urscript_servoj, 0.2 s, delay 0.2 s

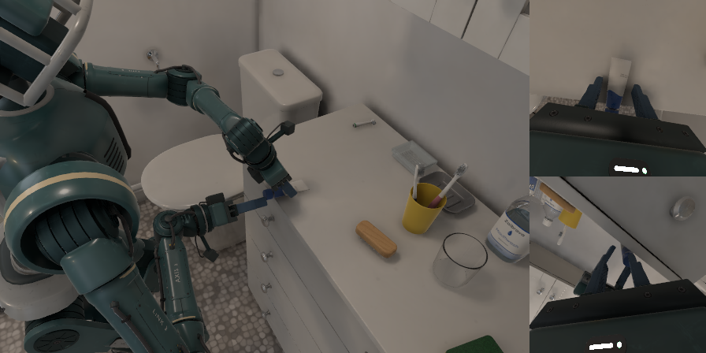R joints 13 43 -69 138 -55 -82 28, 390 -146 25, 99 -4 -11, -5 63 -77, 37. L joints 75 -7 -80 84 -135 96 81, 475 -127 32, 49 -2 -87, -5 -100 0, 52. Torso joints 329. Camera 129 -656 708, 33 61 -72, 88 -47 1
servoj([0.2321, 0.7499, -1.2029, 2.4119, -0.9589, -1.4274, 0.4883]) # right
rq_move(168) # right
servoj([1.3116, -0.1147, -1.4001, 1.4745, -2.3601, 1.6819, 1.4161]) # left
rq_move(134) # left
set_torso([0.329])

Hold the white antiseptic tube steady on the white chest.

servoj([0.1091, 0.6902, -1.0782, 2.3944, -0.9937, -1.3357, 1.2411]) # right
servoj([1.2922, -0.1141, -1.4223, 1.4362, -2.3813, 1.6355, 1.4017]) # left
rq_move(153) # left
set_torso([0.330])
